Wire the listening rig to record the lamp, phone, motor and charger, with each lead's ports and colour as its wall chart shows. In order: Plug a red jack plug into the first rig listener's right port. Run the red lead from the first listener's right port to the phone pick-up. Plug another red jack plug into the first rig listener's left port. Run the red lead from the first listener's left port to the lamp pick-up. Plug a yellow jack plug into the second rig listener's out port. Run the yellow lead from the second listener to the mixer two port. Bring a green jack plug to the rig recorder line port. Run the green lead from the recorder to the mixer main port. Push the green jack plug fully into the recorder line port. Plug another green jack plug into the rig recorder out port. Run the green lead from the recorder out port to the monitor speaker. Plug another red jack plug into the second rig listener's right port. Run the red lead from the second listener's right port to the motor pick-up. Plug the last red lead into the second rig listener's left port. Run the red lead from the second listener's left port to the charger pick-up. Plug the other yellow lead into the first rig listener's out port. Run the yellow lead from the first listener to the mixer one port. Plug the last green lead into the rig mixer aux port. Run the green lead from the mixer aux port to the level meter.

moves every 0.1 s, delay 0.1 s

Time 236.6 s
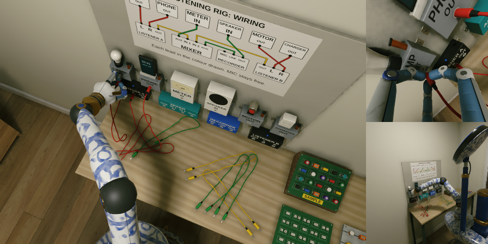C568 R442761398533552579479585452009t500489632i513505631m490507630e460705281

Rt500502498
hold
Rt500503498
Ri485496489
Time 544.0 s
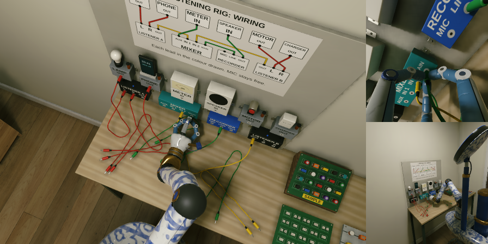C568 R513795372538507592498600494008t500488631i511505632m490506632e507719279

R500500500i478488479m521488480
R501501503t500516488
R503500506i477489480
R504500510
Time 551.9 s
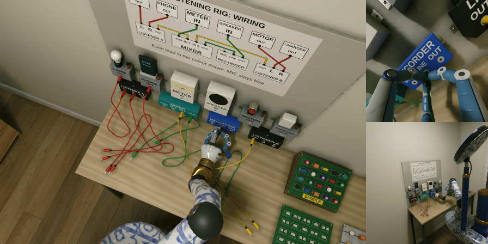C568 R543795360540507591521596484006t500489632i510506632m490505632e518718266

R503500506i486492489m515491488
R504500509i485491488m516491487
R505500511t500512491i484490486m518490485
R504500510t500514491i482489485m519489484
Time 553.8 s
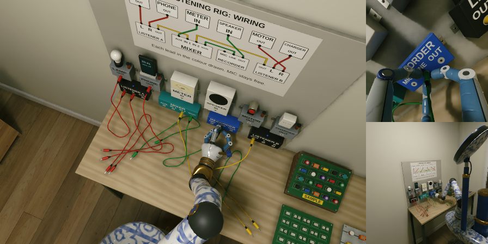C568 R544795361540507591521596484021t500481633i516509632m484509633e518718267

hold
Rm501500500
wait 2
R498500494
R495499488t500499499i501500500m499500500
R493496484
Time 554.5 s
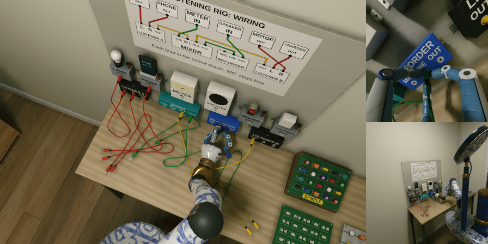C568 R543795360540507591521596484022t500481633i516509633m484510633e518718266

R492493482t500498500i502501500m498501500
R491491478e491485490
R491490475499501501500
R494497471495505505500
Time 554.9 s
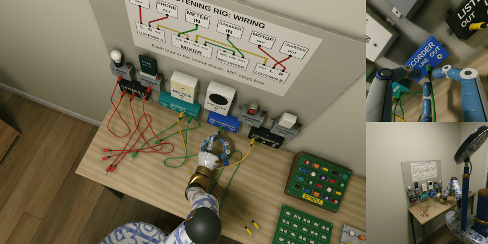C568 R539792351540507591520596483025t500479633i518510633m482510633e516713262

R498503468491510509500
R499506467486514513500
R499506468483516516500
R499505470482518517500
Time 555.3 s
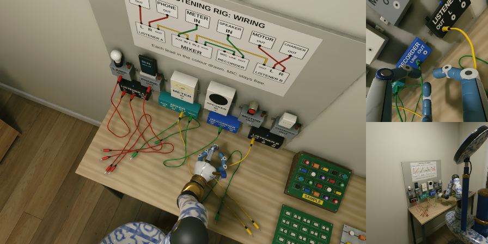C568 R539794336552528581502594466026t500479633i518510633m482510633e506703255

R500505472481519517500
R500504474481519517500
R499503476482518517500
R498502481484516516500
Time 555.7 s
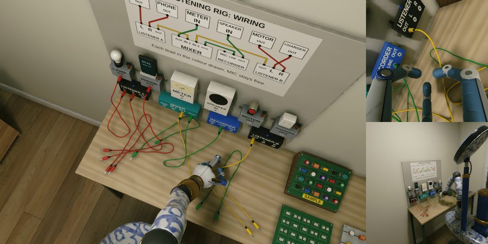C568 R539797323560560554468579448026t500479633i518510633m482510633e488692247

R499502486487513514500
R500502487488512512500
R501503485487513513500
R501504483486515514500
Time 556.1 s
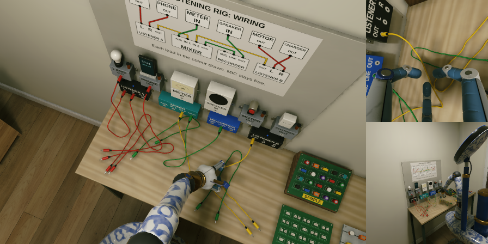C568 R539798315554579529443560444026t500479633i518510633m482510633e480690246

R501505481484516516500e521505506
R500506479482517518500e528509509
R501506478482518518500
R501506477482518518500
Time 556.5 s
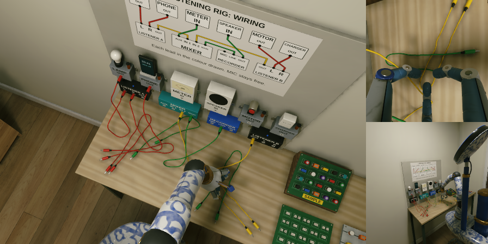C568 R538801305536593496419530450026t500479633i518510633m482510633e487692248

R502507475482518518500
R503509473481519518500
R503511472482518518500
R503513470482518517500
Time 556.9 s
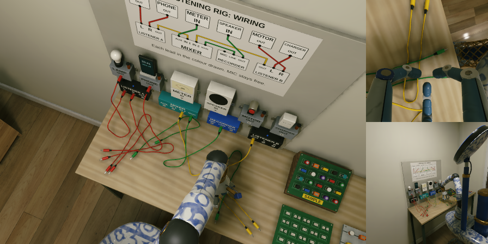C568 R538804293505594465404495471026t500479633i518510633m482510633e500699254

R503516473485515514500
R502520482489511511500
R500516490493507507500e522519505
R500508496e512510500
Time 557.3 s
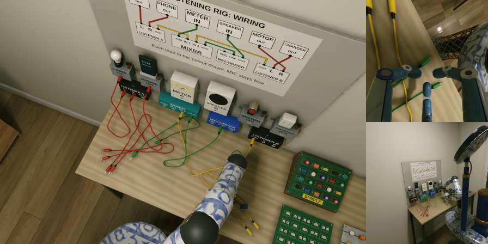C568 R538811283479584450404473494026t500479633i518510633m482510633e513709259

hold
hold
hold
R501502491500499500500
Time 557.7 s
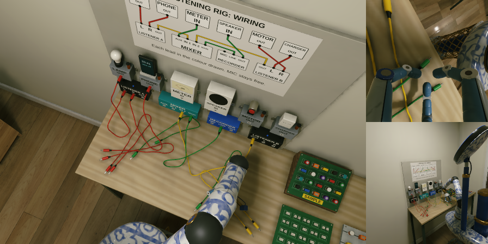C568 R538812282478583449404471496026t500479633i518510633m482510633e516711259

R500505483500498499500
R500509483500498499500
R500512489500498500500
R500512495
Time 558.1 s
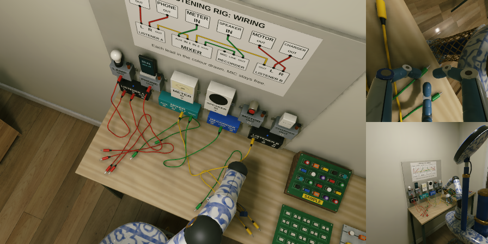C568 R538815276480583448404472493026t500479633i518510633m482510633e516710257

R500510498
R500505499
R500502500
R500500500
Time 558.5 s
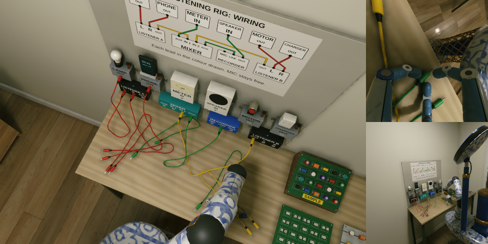C568 R538818275480583448404472493026t500479633i518510633m482510633e517712257

hold
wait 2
R500502500500496500500t500506500i495497500m504497500
R500504500500493500500i491495500
R500503500t500505500i495498500m504497500
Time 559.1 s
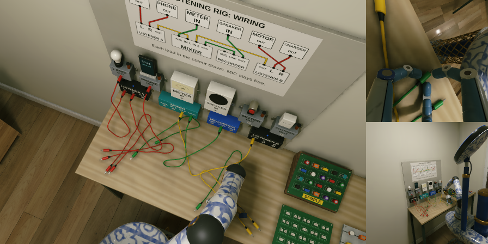C568 R538819275482583447405472489021t500482633i516509633m484509633e517712258

R500501500t500504500i495497500m505498500
Rt500504500m505498500
Rt500501498i497498498m503499498
Rt500502497i495497496m504497496
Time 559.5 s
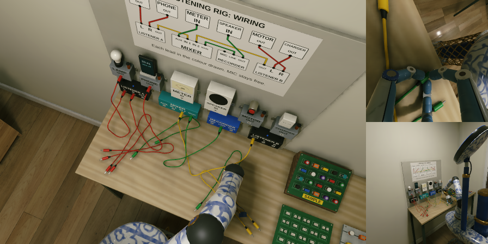C568 R538820275483583447405472487011t500487633i511506633m488507633e517712258

hold
Ri496498498
Rt500503498m505496496
R500497500500499499500t500504498
